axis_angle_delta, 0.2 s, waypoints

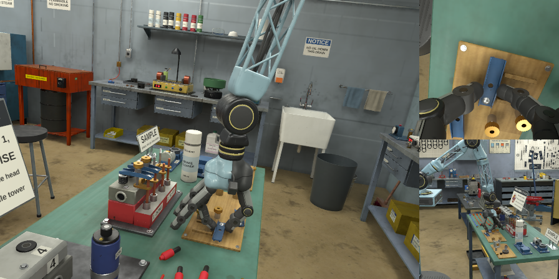R 589 34 23, -1 -1 -100, 92 39 -1, 17, tips 0 -20 175, 30 111 168, 0 20 177, -30 111 168. Camera 392 674 415, 36 -89 -27, -91 -40 12

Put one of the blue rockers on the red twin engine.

position: 0.0 0.0 0.0; gripper: 0.2; thumb: 0.0 1.3 -0.6; index: 0.0 -0.8 0.5; middle: 0.0 -2.2 -0.9; ring: 0.0 -0.8 0.5
